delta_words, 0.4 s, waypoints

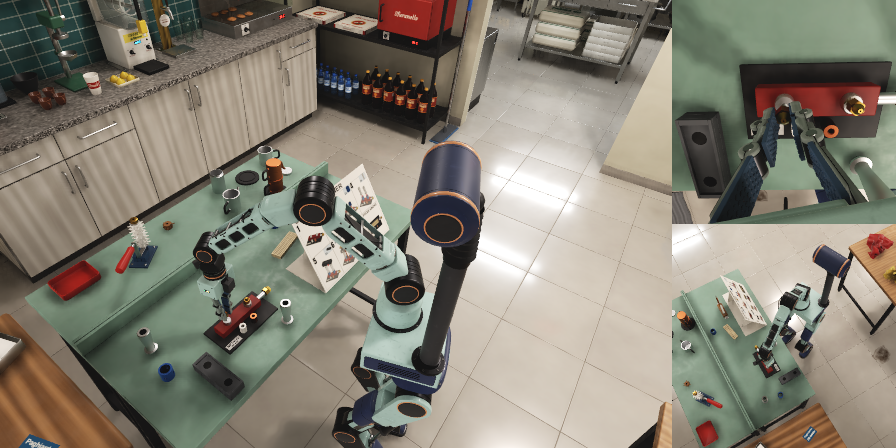R -337 1104 826, -1 100 0, 39 0 92, 16. Base. Camera 1199, 1 66 75, 100 -1 0

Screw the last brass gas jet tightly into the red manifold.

R right 1 down 15 away 1 tipaway 0 close 16 B500500500
